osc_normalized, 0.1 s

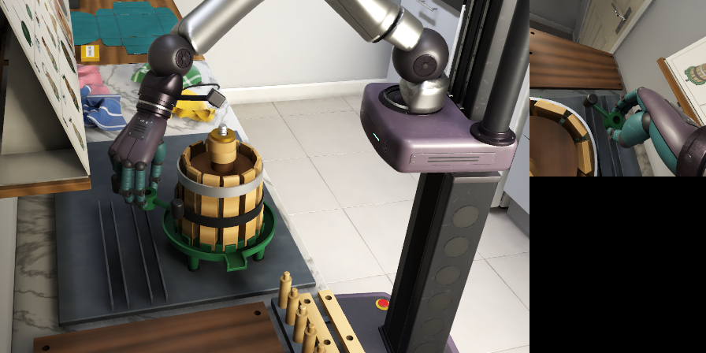R 630 281 165, 1 -1 -100, 52 86 -1, 24, tips 16 25 124, 23 66 125, 6 63 125, -9 40 63, -20 38 54. Base. Camera 597 1187 791, -16 -83 -54, -99 14 7

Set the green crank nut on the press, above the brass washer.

[-0.102, 0.084, 0.086, 0.002, 0.000, 0.207, 0.81, 0.000, 0.000, 0.000, 0.000, 0.000, 0.000, 0.000, 0.000, 0.000, 0.000, 0.000, 0.000, 0.000, 0.000, 0.000, 0.000, 0.000, 0.000]
